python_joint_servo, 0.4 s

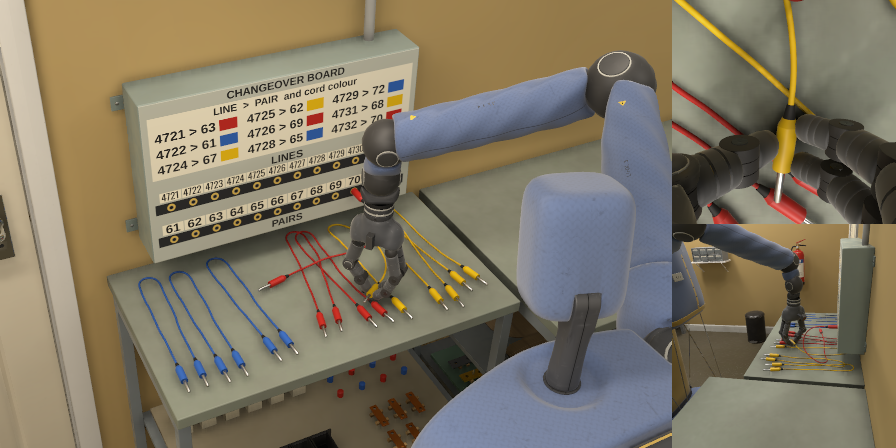R joints 113 33 -126 100 -64 18 -65, 783 -206 28, -5 4 -100, -77 -64 2, 9, tips 0 -15 176, 15 17 177, -15 15 178. Torso joints 596. Base. Camera -484 616 1312, 69 -40 -60, -48 -88 3
arm.servo_j([1.973, 0.572, -2.191, 1.744, -1.119, 0.323, -1.137])
arm.gripper.move(0.009)
arm.move_thumb(0.000, -0.015, 0.176)
arm.move_index(0.015, 0.017, 0.177)
arm.move_middle(-0.015, 0.015, 0.178)
torso.move(0.596)
base.move(0.000, 0.000, 0.000)

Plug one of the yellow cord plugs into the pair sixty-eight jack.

arm.servo_j([2.041, 0.577, -2.131, 1.722, -1.198, 0.368, -0.869])
arm.gripper.move(0.000)
arm.move_thumb(0.000, 0.000, 0.170)
arm.move_index(0.015, 0.005, 0.173)
arm.move_middle(-0.015, 0.003, 0.173)
torso.move(0.597)
